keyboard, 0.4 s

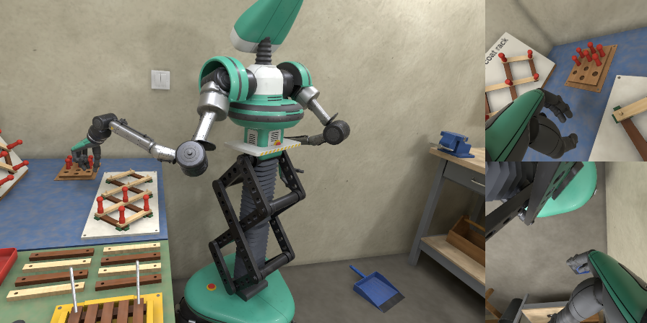R 323 575 1396, 79 28 -54, -18 95 24, 96, tips 15 -12 123, 21 106 124, 4 106 125, -13 107 122, -28 104 102. L -527 457 1069, 0 100 1, 93 0 -38, 26, tips 15 -26 124, 24 -68 125, 6 -68 125, -10 -40 66, -22 -39 59. Base. Camera 557, 3 34 94, 100 -9 0

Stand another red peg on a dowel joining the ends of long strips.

L> a54 f4 w78 q4 little 1 1 0
